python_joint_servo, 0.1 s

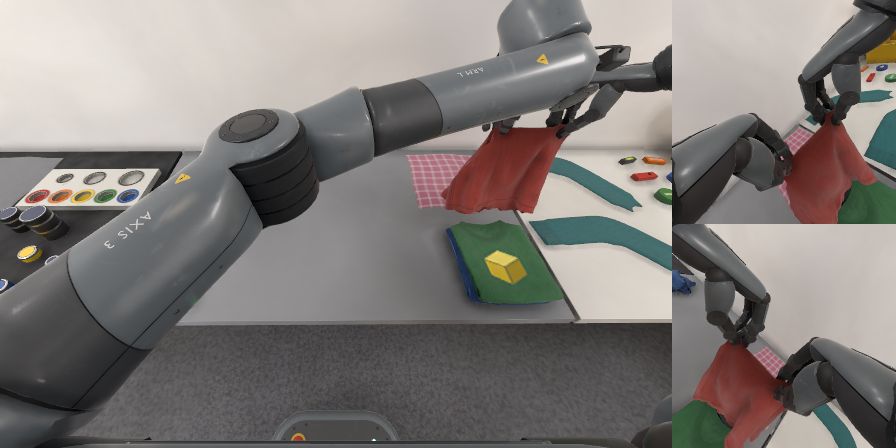R joints 34 57 12 92 73 -96 -3, 596 -428 1057, -1 17 -98, 95 31 4, 1, tips 18 41 122, 25 58 125, 6 58 125, -13 50 121. L joints 100 -5 -62 51 57 -69 63, 596 -318 1061, 0 -18 -98, -94 33 -6, 0, tips 17 -46 121, 25 -58 125, 6 -56 124, -13 -52 121. Torso joints 584. Base. Head 0 50. Camera 127 0 1335, 64 0 -77, 0 -100 0
right.servo_j([0.597, 0.993, 0.210, 1.605, 1.267, -1.671, -0.045])
right.gripper.move(0.001)
right.move_thumb(0.018, 0.041, 0.122)
right.move_index(0.025, 0.058, 0.125)
right.move_middle(0.006, 0.058, 0.125)
right.move_ring(-0.013, 0.050, 0.121)
left.servo_j([1.752, -0.095, -1.083, 0.892, 0.994, -1.205, 1.105])
left.gripper.move(0.000)
left.move_thumb(0.017, -0.046, 0.121)
left.move_index(0.025, -0.058, 0.125)
left.move_middle(0.006, -0.056, 0.124)
left.move_ring(-0.013, -0.052, 0.121)
torso.move(0.584)
base.move(0.000, 0.000, 0.000)
head.move(0.001, 0.872)

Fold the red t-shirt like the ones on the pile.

right.servo_j([0.594, 0.986, 0.204, 1.596, 1.260, -1.657, -0.056])
right.gripper.move(0.000)
right.move_thumb(0.022, 0.071, 0.106)
right.move_index(0.023, 0.037, 0.116)
right.move_middle(0.006, 0.045, 0.119)
right.move_ring(-0.013, 0.051, 0.121)
left.servo_j([1.757, -0.102, -1.106, 0.870, 1.005, -1.183, 1.108])
left.move_thumb(0.022, -0.070, 0.107)
left.move_index(0.023, -0.039, 0.116)
left.move_middle(0.006, -0.048, 0.119)
left.move_ring(-0.013, -0.053, 0.121)
torso.move(0.583)
